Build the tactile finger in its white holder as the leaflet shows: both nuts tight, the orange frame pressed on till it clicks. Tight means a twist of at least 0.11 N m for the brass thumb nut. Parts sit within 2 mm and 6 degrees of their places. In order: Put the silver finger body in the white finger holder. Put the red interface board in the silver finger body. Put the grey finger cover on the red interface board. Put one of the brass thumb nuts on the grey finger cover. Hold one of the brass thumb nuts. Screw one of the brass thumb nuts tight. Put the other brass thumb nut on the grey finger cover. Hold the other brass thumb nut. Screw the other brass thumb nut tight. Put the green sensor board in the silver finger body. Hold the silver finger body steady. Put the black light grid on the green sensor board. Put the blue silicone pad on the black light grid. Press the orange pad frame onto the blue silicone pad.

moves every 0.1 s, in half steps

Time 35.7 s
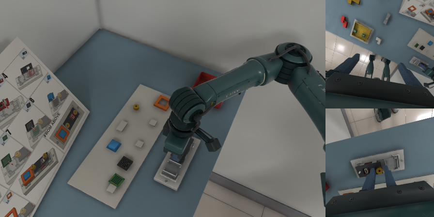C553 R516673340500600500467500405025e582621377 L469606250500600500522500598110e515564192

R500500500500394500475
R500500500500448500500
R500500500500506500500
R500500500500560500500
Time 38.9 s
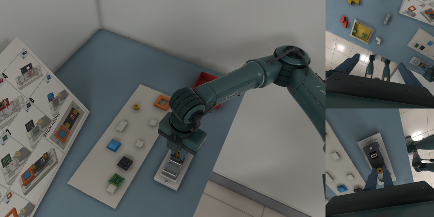C553 R516673340500600501583501444017e582623377 L469606250500600500522500598110e515564192

hold
R500500500500486500510
R500500500500468500508e497492500
R500500500500434500500
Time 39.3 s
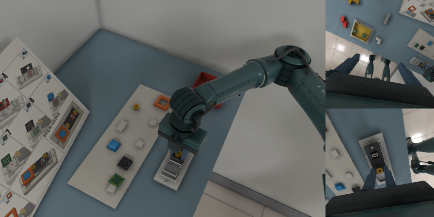C553 R516673340500600500588501453025e582623377 L469606250500600500522500598110e515564192

R498500501500406500500
R500500500500390500500
R500500500500386500500
R500500500500386500500
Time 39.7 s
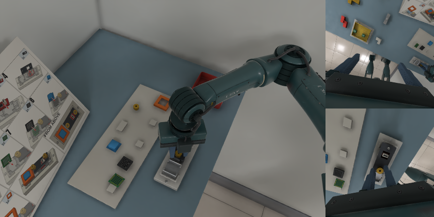C553 R516673340500600500597500525025e582623377 L469606250500600500522500598110e515564192

R500500500500388500500
R500500500500388500500e501492502
R500500500500386500500
R500500500500386500500
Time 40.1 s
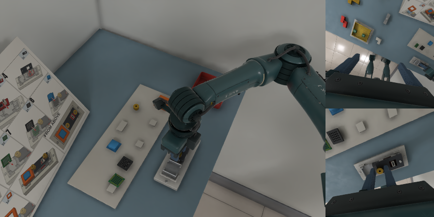C553 R516673340500600500547500588025e582622377 L469606250500600500522500598110e515564192

R500500500498386501500
R500500500498386501500
R500500500501388502500
R500500500501388502500
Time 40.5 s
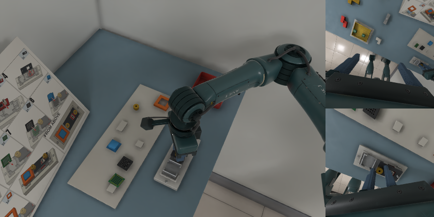C553 R516673340500600500467500594025e582622377 L469606250500600500522500598110e515564192

R500500500500388500500
R500500500500388500500e500496500
R500500500500386500500
R500500500500386500500
